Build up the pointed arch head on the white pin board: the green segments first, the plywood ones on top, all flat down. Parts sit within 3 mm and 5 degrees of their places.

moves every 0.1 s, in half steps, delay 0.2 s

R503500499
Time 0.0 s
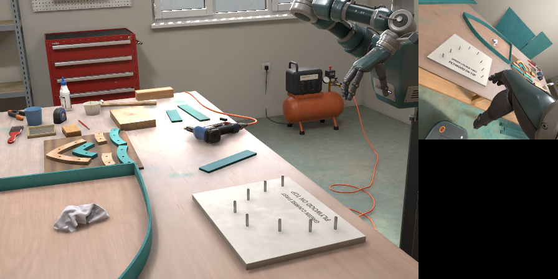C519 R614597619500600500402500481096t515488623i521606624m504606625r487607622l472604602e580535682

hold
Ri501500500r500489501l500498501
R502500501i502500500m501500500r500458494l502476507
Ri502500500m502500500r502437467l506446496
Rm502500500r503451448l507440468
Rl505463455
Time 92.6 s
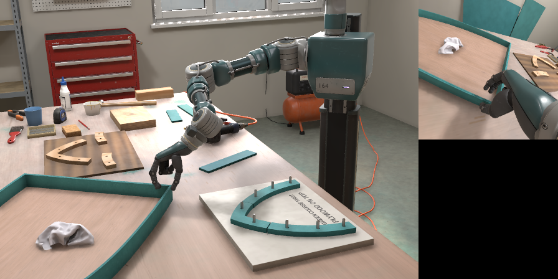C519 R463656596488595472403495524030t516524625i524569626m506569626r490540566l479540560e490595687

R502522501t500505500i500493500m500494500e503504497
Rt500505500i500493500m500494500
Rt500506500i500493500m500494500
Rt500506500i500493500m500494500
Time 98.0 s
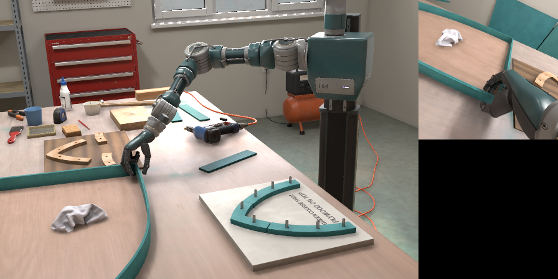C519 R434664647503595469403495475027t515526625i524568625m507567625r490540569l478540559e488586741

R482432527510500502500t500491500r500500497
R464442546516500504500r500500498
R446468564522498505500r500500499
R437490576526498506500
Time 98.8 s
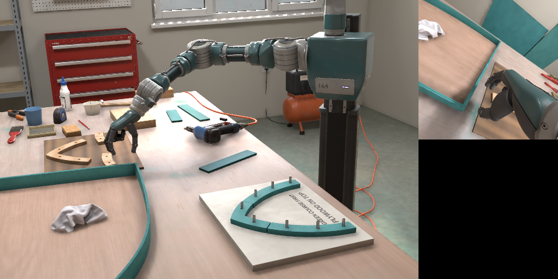C519 R419650665499599489404496473054t515512625i524581625m507582626r490540567l478539559e490583746

R444520570525498508500
R459536554519500506500
R479544530511500504500
R496538511
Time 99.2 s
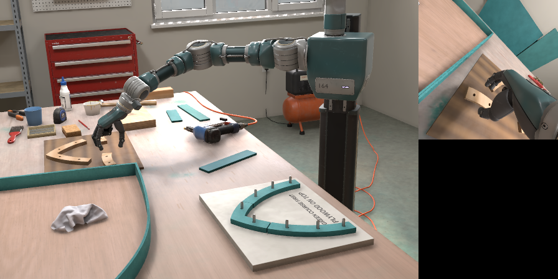C519 R405652682495600508405498470054t515512625i524581625m507582626r490540567l478539559e489584744

R501518503
R502502501
R504496501500500500500
R504498500
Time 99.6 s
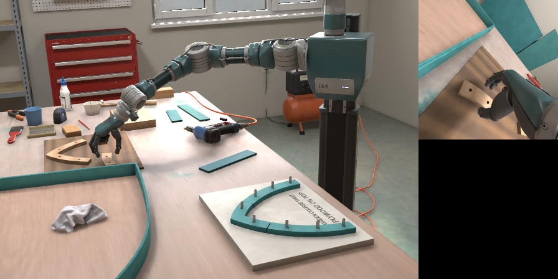C519 R402660686494599513405498470054t515512625i524581625m507582626r490540567l478539559e489585742

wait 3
R502496501
hold
R504496500
hold
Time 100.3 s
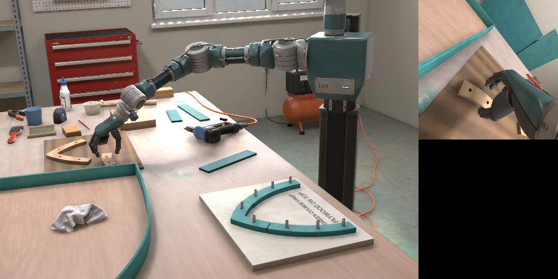C519 R402660686494599513405498470054t515512625i524581625m507582626r490540567l478539559e488585741

hold
R502512501t500503500i500498500m500497500
R500526500t500505500i500495500m500495500e494504483
R500534500t500505500m500495500e494504478
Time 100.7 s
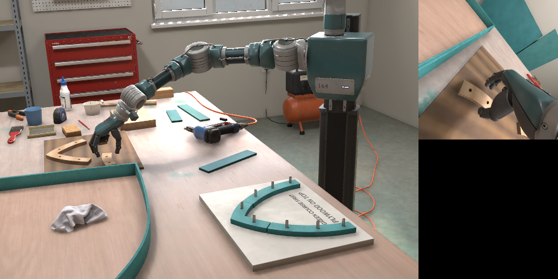C519 R402659686494599513405498470054t515512625i524581625m507582626r490540567l478539559e489585742

R501528498t500505500i500495500m500495500
R504516501t500504500i500495500m500494500
Rt500504500i500495500m500494500
Rt500505500i500495500m500494500
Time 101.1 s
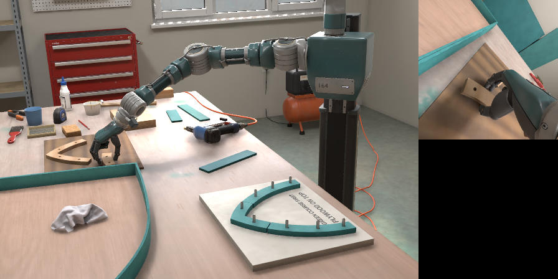C519 R401666685494599513405498470042t515518625i524575625m507575626r490540567l478539559e488586738

Rt500505500i500494500m500494500
Rt500502500i500494500m500497500
Rt500506499i499498500m500497499r500500499
R504502501t501516496i499494498m499493497r500500497l501500498
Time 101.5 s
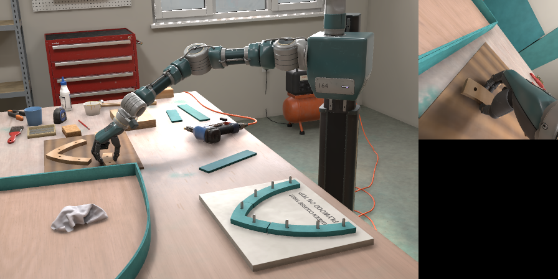C519 R401666686494599513405498470033t515521625i524569626m507569626r490540567l478539559e488586738

Rt503526493i498490497m499489496
Rt503527491i498488496m499488495r500500497l501500497
Rt503528491i498487496m500487495r500500497
Rt503527492r500500497l500500498
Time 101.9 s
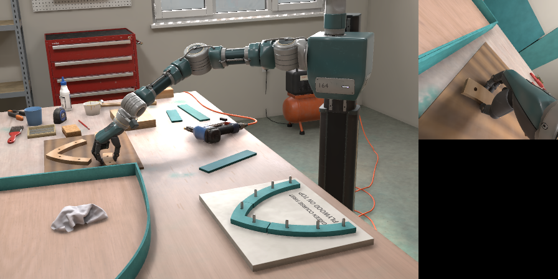C519 R401666686494599513405498470030t515523624i524568625m506568625r490540564l479540557e488586738

Rr500500497l500500498
R504486501r500500497l500501498
R504460501
R504426500r500501497l500501498
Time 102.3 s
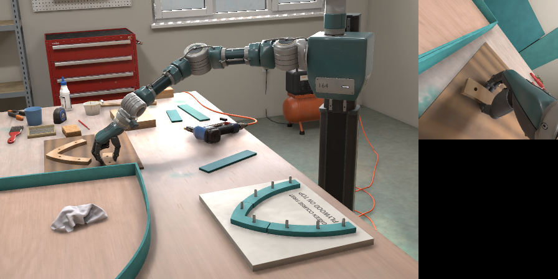C519 R401666686494599513405498470030t515523624i523568625m507568625r490540560l479540555e488586738

R507400499
R520398489500496500500
R540412471500490500500r499501499l500501498
R561440451500486500500
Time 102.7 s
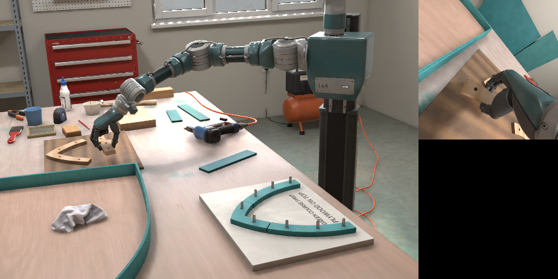C519 R402650686493599513405497470030t515523624i523568625m507568625r490541557l478541552e489584743

R577470436500484500500
R587490429500482500500r500501499
R590498426500480500500
R590500426501480498500
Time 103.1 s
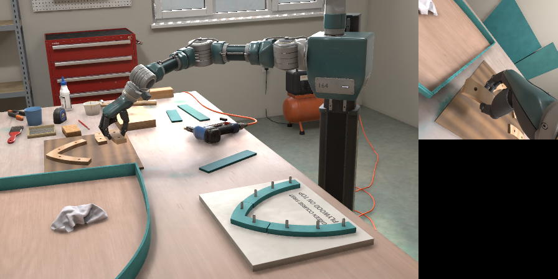C519 R415640675492599512408497460030t515523624i523568625m507568625r490542557l478542551e491582748

R590500426501480498500
R590500426500480500500
R588498428500480500500
R589498430501480498500
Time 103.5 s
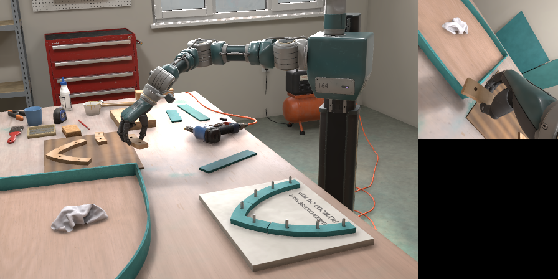C519 R434640659490599511415497447030t515523624i523568625m507568625r490542556l478542551e490582746

R589500428501480498500
R589500428500480500500e486502460
R588498428500480500500e486502454
R588496428500480500500e487502452
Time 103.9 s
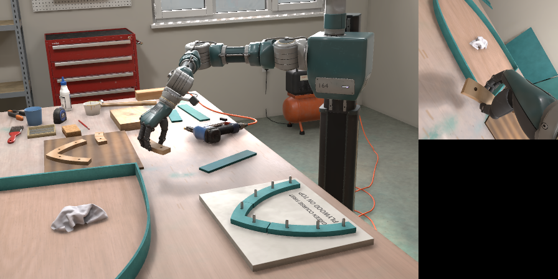C519 R452640644489599510424498435030t515523624i523568625m507568625r490542556l478542550e488583740

R589500428500480500500
R589498430500480500500
R587498429501480498500
R588498428501480498500
